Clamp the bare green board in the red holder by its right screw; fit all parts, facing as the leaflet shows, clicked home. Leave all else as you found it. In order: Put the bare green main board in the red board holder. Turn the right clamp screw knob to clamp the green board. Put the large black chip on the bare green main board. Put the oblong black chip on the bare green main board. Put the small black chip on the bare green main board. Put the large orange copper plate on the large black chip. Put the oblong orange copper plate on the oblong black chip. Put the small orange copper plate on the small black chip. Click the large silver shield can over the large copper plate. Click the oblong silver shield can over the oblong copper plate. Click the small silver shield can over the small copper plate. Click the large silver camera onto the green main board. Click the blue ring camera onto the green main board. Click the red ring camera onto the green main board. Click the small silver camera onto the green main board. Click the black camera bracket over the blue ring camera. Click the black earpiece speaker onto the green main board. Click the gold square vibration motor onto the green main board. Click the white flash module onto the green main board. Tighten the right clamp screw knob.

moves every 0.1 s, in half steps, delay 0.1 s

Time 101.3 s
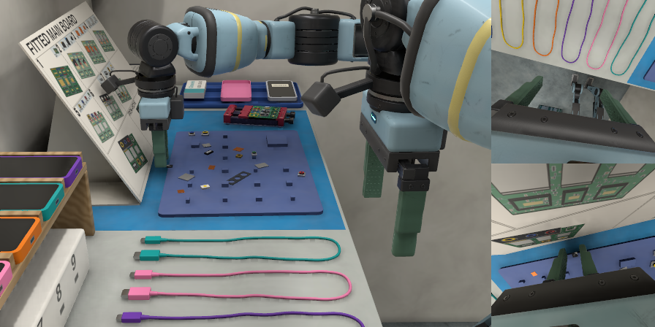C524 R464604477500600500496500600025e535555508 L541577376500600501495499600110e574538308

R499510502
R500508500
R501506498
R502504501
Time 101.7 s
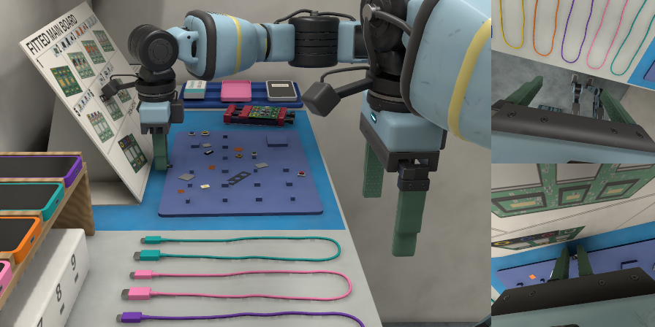C524 R464606477500600500496500600016e535556508 L541577376500600501495499600110e574538308

hold
R502502501
Re500492503
hold
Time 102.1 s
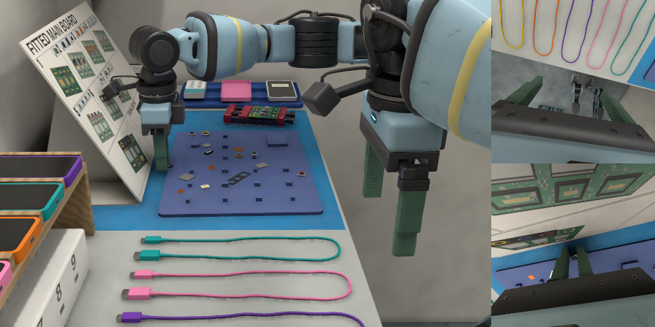C524 R464607477500600500496500600016e535556509 L541577376500600501495499600110e574538308

hold
hold
R500500500500500500497
hold
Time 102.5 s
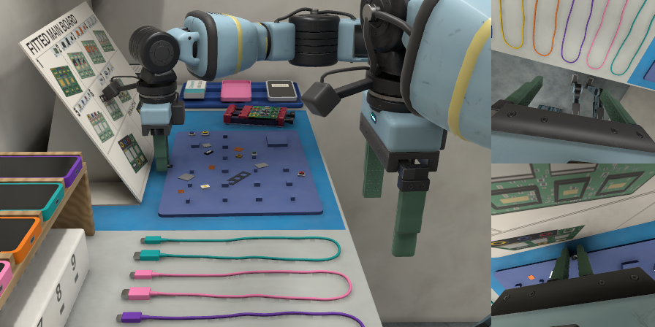C524 R464607477500600500496500600016e535555509 L541577376500600501495499600110e574538308

R501500498500500500497
hold
hold
hold
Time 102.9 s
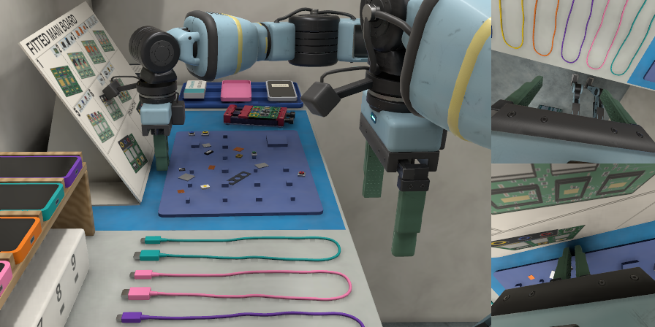C524 R464607477500600500496500600010e535555509 L541577376500600501495499600110e574538308

R500500500
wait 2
R500496500
R500492500
R500484500
R500482500
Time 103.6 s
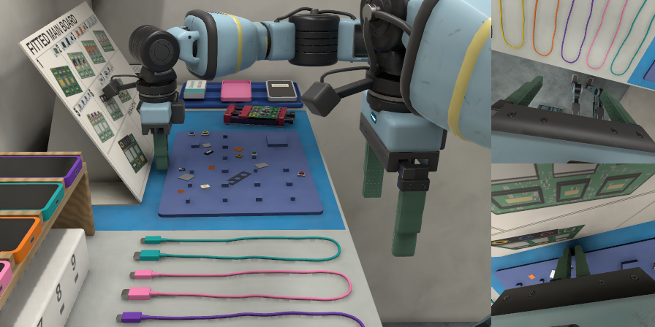C524 R464606477500600500496500600010e535555509 L541577376500600501495499600110e574538308

R500488500
R500496500
hold
hold
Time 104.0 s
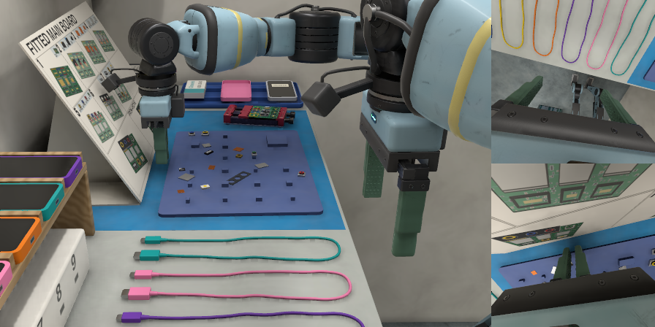C524 R464603477500600500496500600010e535554509 L541577376500600501495499600110e574538308

R505474497500494497500
R512454492501486493490
R524462483503472487500
R532488479504462483500
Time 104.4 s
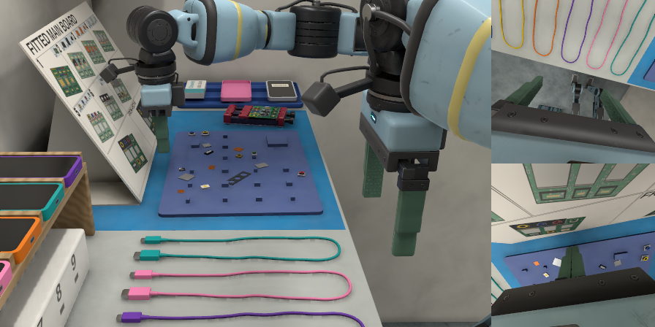C524 R466598477502600500491501600000e535551508 L541577376500600501495499600110e574538308

R525510484504468485500
R516520492502482491500
R510518497501492496500
hold
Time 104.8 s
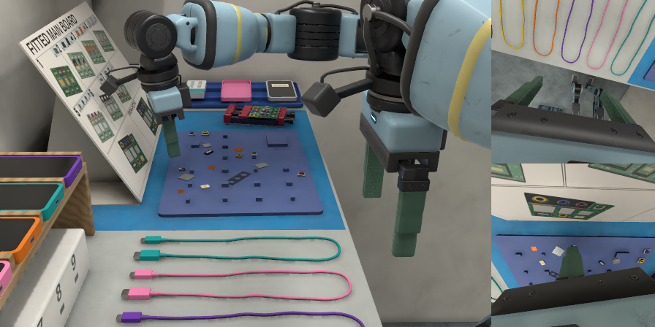C524 R471599473512599504469500595000e534551504 L541577376500600501495499600110e574538308

hold
hold
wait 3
R495508496494488513500
R492516494490474525500
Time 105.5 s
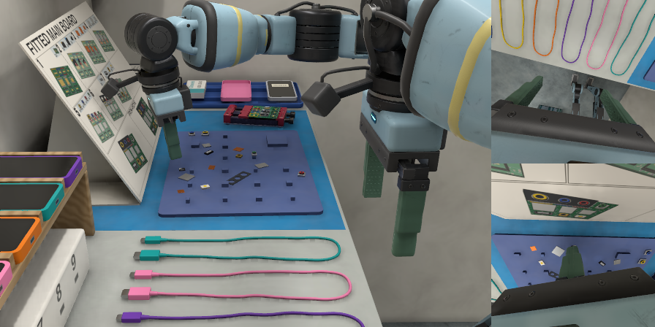C524 R471600473512599504469500595000e534552504 L541577376500600501495499600110e574538308

R494520495486470530500
R496520492486474527500
R497520495489482517500e512512546
R498522496494490508500
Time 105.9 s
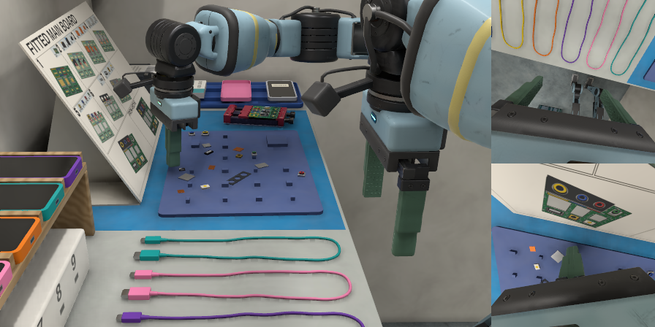C524 R470603472492600496451500587000e537556519 L542577376500600501495499600110e574538308

hold
R500506500499500502500
hold
hold
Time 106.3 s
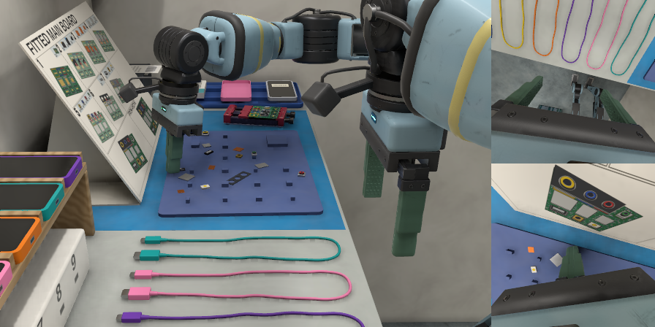C524 R470606471488599493447500585000e537557522 L542577376500600501495499600110e574538308

hold
R503504502
R506502505499500502500
R509502507498500503500
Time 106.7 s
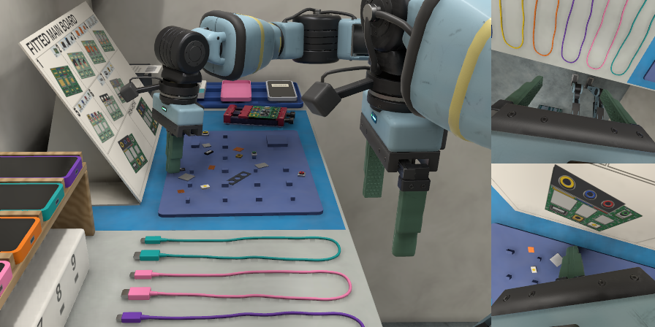C524 R470606471488599492447500585000e538557522 L542577376500600501495499600110e574538308

R512502507498500503500
R512502507
R509504507
R509504507
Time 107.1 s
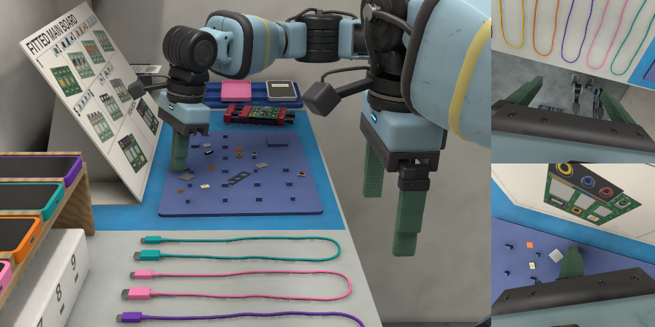C524 R472605472485598491447500585000e539558527 L542577376500600501495499600110e574538308

R509504507
hold
R503502502
R502496501
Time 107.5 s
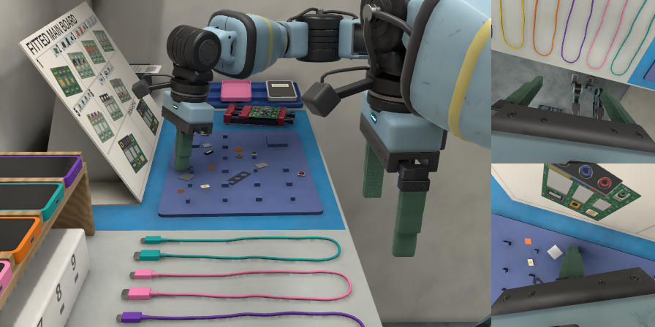C524 R473605473485598491447500585000e540558529 L542577376500600501495499600110e574538308

R502488501
hold
R498494499
hold
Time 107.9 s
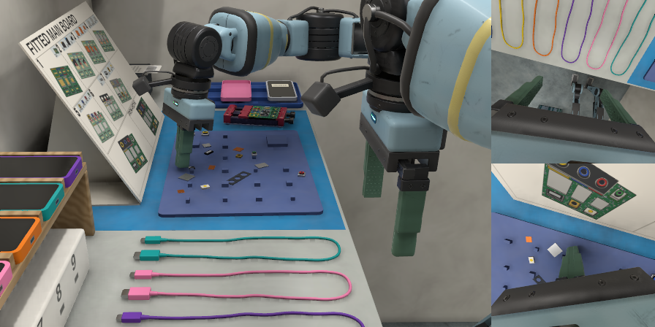C524 R474604474486599491447500585000e540557529 L542577376500600501495499600110e574538308

hold
R502490501511500483500
R503480502521500468500
R504476501522500466500
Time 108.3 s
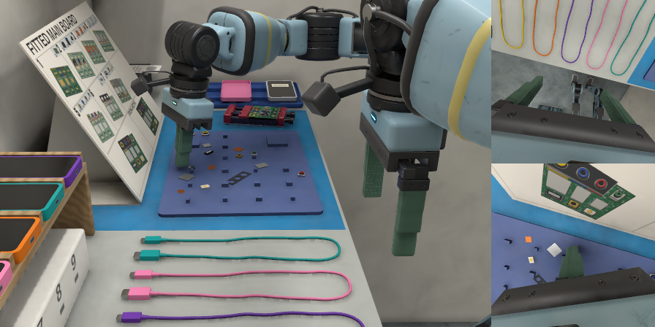C524 R474603474490599494447500585000e539556526 L542577376500600501495499600110e574538308

R504480501518500471500
R503488502511500483500
hold
hold
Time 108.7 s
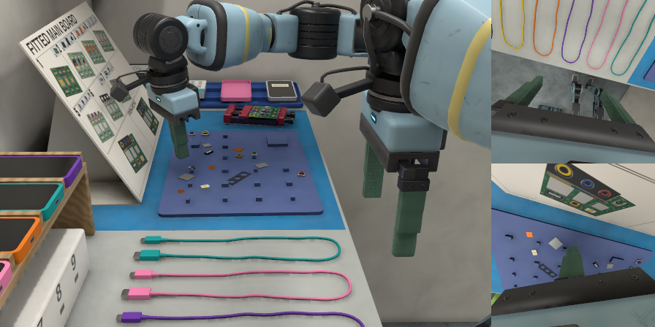C524 R474600474510599506447501585000e535552510 L541577376500600501495499600110e574538308

hold
hold
hold
hold
R516510505500514500500
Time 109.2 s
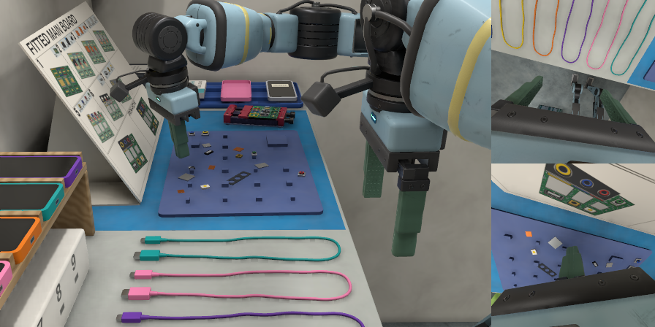C524 R474599474511599507447500585000e535552510 L541577376500600501495499600110e574538308

R532518511500528500500
R536522513500530500500
R531522509500526500500
R519522505501516498500e507506523
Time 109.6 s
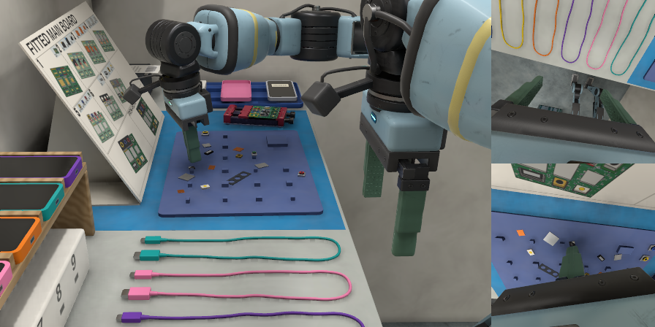C524 R480603476512599505463500593000e536555518 L542577376500600501495499600110e574538308

R506518502
hold
hold
R500502500
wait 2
R497502498500512500500
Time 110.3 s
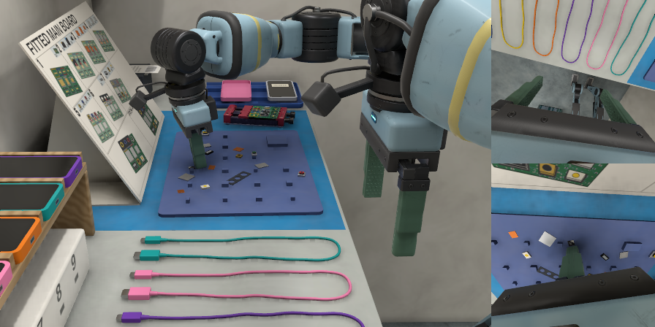C524 R482606477512599505467500595000e537556520 L542577376500600501495499600110e574538308

R492502494500524500500
R489502491499536502500
R488502493499536502500
R490502497500510500500
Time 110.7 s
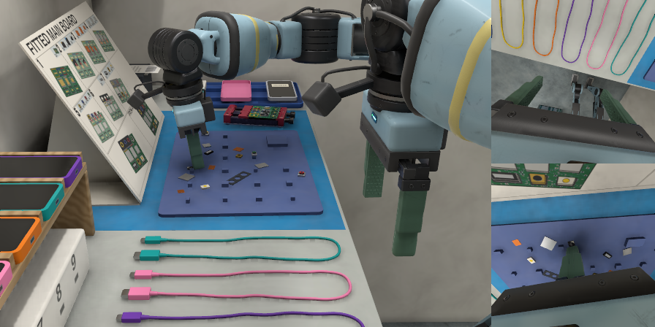C524 R481606476513599503479500598000e537556519 L542577376500600501495499600110e574538308

R489502501500480500500
R488502503500468500500
R486502502500472500500
R486502499500484500500
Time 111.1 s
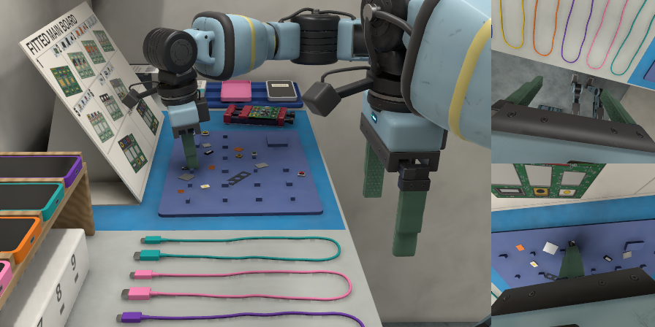C524 R479606476513599502480500598000e536556516 L542577376500600501495499600110e574538308

R487502497500496500500
R487502494501514498500
R488502493501528498500
R491502493501534498500
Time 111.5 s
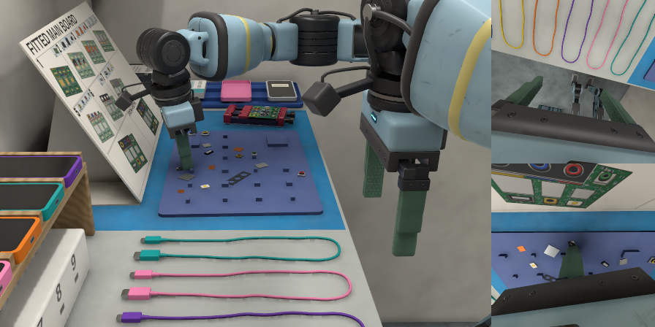C524 R476606475514599503475500597000e535556512 L542577376500600501495499600110e574538308

R492502494501532496500
R495502496500520497500
R498502499500508500500
hold
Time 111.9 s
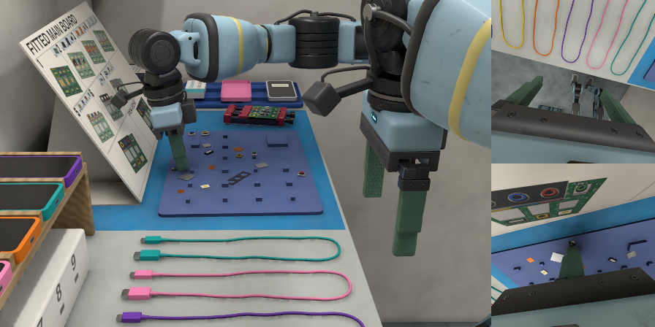C524 R474606474516599501495500600000e535556507 L542577376500600501495499600110e574538308

hold
hold
R496502502
R492502501
R490500500501500498500
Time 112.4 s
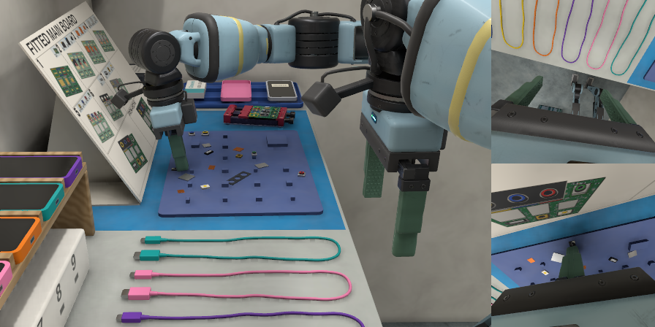C524 R474606474516599500496500600000e535556507 L542577376500600501495499600110e574538308

R490500500
R490500500
R492500501500500500500
R496500499
